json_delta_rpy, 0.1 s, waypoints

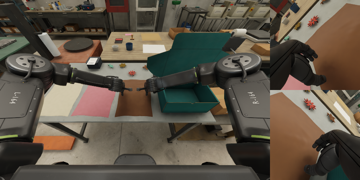R 553 -83 52, 0 0 -100, 100 0 0, 44, tips 12 11 104, 18 68 105, 3 68 105, -10 69 102, -23 70 92. L 552 90 52, 0 0 -100, -100 0 0, 45, tips 12 -10 104, 18 -68 106, 3 -68 105, -10 -69 102, -23 -70 92. Base. Head 0 50. Camera 132 0 575, 64 0 -77, 0 -100 0

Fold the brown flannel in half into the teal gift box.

{"right": {"position": {"x": -1.0, "y": 0.0, "z": -18.3}, "thumb": {"thumb_x": -0.1, "thumb_y": -0.3, "thumb_z": 0.0}, "index": {"index_x": 0.0, "index_y": 0.3, "index_z": -0.1}, "middle": {"middle_x": 0.0, "middle_y": -0.9, "middle_z": -0.6}, "ring": {"ring_x": -0.1, "ring_y": 0.0, "ring_z": 0.0}, "little": {"little_x": -0.1, "little_y": 0.1, "little_z": -0.5}}, "left": {"position": {"x": 0.4, "y": 0.0, "z": -18.4}, "rotation": {"roll": 0.1, "pitch": -0.1, "yaw": 0.0}, "thumb": {"thumb_x": 0.0, "thumb_y": 0.2, "thumb_z": 0.1}, "index": {"index_x": 0.0, "index_y": -0.2, "index_z": 0.0}, "middle": {"middle_x": 0.0, "middle_y": 0.2, "middle_z": 0.0}, "ring": {"ring_x": 0.0, "ring_y": 0.2, "ring_z": 0.0}, "little": {"little_x": -0.1, "little_y": -0.2, "little_z": 0.4}}, "base": {"forward": -0.4, "left": 0.7, "turn_left": 0.0}, "head": {"pan": 0.0, "tilt": -0.5}}
